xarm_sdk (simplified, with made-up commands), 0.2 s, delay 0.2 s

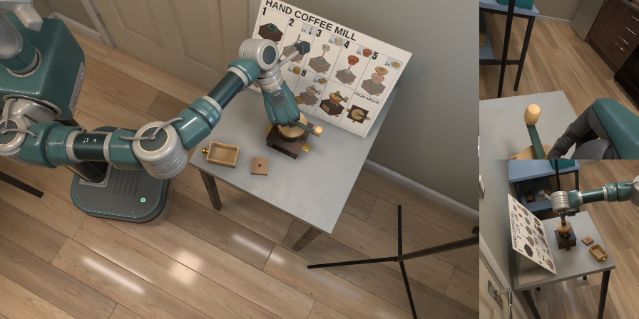R 671 41 184, 24 11 -97, 46 -89 1, 0, tips 15 42 125, 17 52 126, 6 44 68, -10 41 61, -22 40 55. Base. Camera 612 -424 1283, -6 28 -96, 99 15 -2
arm.set_servo_cartesian([670.5, 41.2, 184.3, 179.5, -15.2, 27.4])
arm.set_gripper_position(0)
arm.move_thumb(14.9, 42.0, 124.9)
arm.move_index(17.1, 52.4, 125.7)
arm.move_middle(6.3, 44.2, 67.9)
arm.move_ring(-9.7, 41.3, 60.7)
arm.move_little(-21.7, 40.0, 55.2)
base.move(0.0, 0.0, 0.0)

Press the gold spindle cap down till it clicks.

arm.set_servo_cartesian([667.4, 43.3, 174.3, 179.6, -13.8, 27.4])
arm.move_thumb(15.8, 52.0, 121.7)
arm.move_index(18.3, 42.5, 121.9)
arm.move_middle(6.3, 44.3, 67.9)
arm.move_ring(-9.8, 41.5, 61.1)
arm.move_little(-21.2, 40.2, 55.8)
base.move(0.0, -0.1, 0.0)
